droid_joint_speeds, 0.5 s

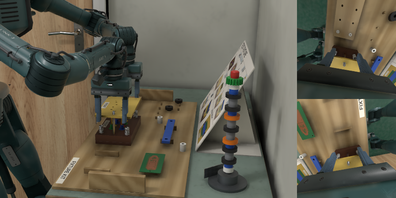R joints 62 16 -82 97 63 -96 -12, 398 -19 99, -1 -5 -100, -100 1 1, 66. L joints 52 44 -69 111 62 -93 -30, 400 185 98, 0 3 -100, 100 -1 0, 66. Torso joints 449. Base. Camera 669 -1205 557, -13 94 -31, 99 14 1

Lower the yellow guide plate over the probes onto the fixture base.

[-0.02, -0.01, -0.02, -0.03, -0.03, 0.03, -0.02, 0.40, -0.02, 0.00, -0.02, -0.03, -0.03, 0.03, -0.01, 0.40, 0.000, 0.000, 0.000, 0.000]
